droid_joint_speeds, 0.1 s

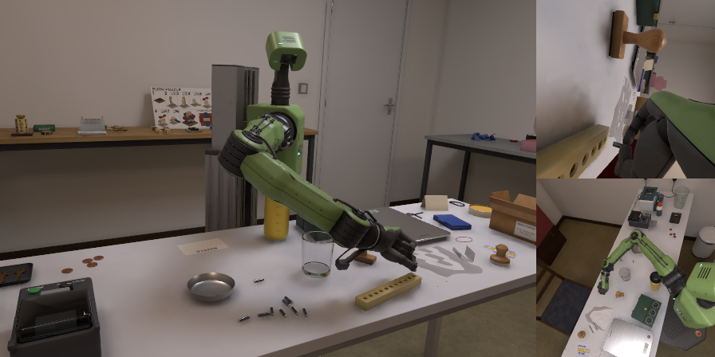R joints -28 92 93 36 2, 510 -415 789, 87 3 -49, -3 100 1, 0, tips 18 37 106, 19 53 108, 7 44 67, -10 41 60. Torso joints 495. Base. Camera 403 -1352 1196, -27 93 -24, 96 28 4

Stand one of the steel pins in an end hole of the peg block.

[0.03, -0.05, 0.01, -0.06, 0.07, 1.00, 0.000, 0.000, 0.000, 0.000, 0.000, 0.000, 0.000, 0.000, 0.000, 0.000, 0.000, 0.000, -0.035, 0.000, 0.000, 0.00]
